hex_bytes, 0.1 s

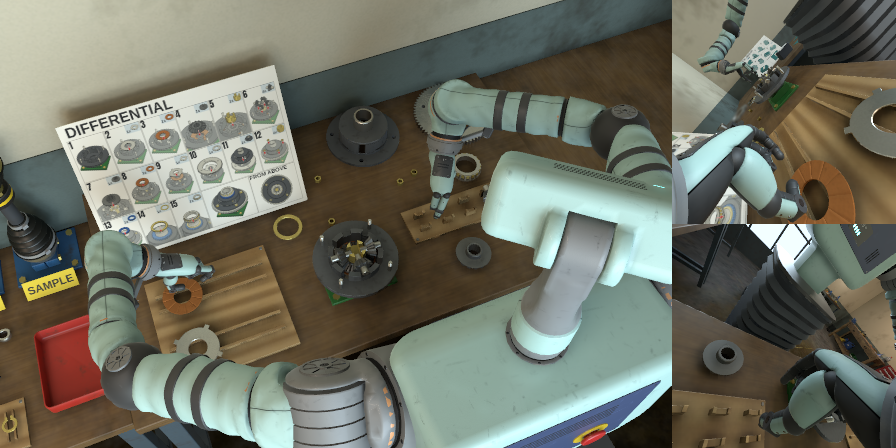R 187 1075 706, -2 100 0, -22 -1 -98, 28, tips 12 12 105, 12 67 105, 5 37 62. L -291 1140 563, 8 100 3, -93 9 -37, 18, tips 14 -18 91, 14 -61 92, 5 -36 62. Base. Camera 1180, -1 85 52, 100 1 0

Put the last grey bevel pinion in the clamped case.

8FF75B84D7F980669BA7D800800800800800800800800800800800800800800800C56800800800800800800800800800800800800
